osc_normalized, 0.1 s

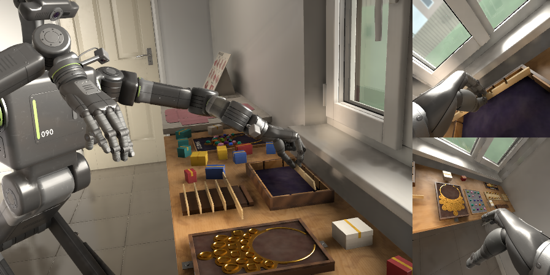R 486 -131 257, 0 0 -100, 100 0 0, 96, tips 15 -12 123, 21 106 124, 4 106 125, -13 107 122, -28 104 102. L 624 402 65, 22 20 -95, -68 -67 -30, 0, tips 16 -41 124, 23 -55 126, 7 -55 125, -10 -43 56, -22 -42 51. Base. Camera 1087 -566 466, -60 75 -28, 79 61 -8

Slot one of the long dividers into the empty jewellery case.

[0.000, 0.000, 0.000, 0.000, 0.000, 0.000, -1.00, 0.000, 0.000, 0.000, 0.000, 0.000, 0.000, 0.000, 0.000, 0.000, 0.000, 0.000, 0.000, 0.000, 0.000, 0.000, 0.002, 0.000, -0.010, 0.010, -0.002, 0.001, 1.00, 0.000, 0.000, 0.000, 0.000, 0.000, 0.000, 0.000, 0.000, 0.000, 0.000, 0.000, 0.000, 0.000, 0.000, 0.000, 0.000, 0.000, 0.000]
